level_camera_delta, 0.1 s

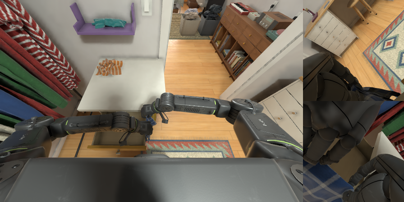R -26 567 251, 0 99 11, -100 0 1, 0, tips 15 35 104, 18 49 105, 2 40 106, -11 38 102, -23 40 92. L -25 566 151, 1 100 9, -100 0 1, 0, tips 12 -33 106, 17 -45 105, 3 -42 107, -11 -39 103, -23 -40 92. Base. Head 0 57. Camera 1414, 0 84 54, 100 0 0

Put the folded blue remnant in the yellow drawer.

R470511500501500500500t499511495i500497499m501494497r500500500l500500500 L470512500500500500500t502484494i500505498m502507496r500500500l500499500 B500500500
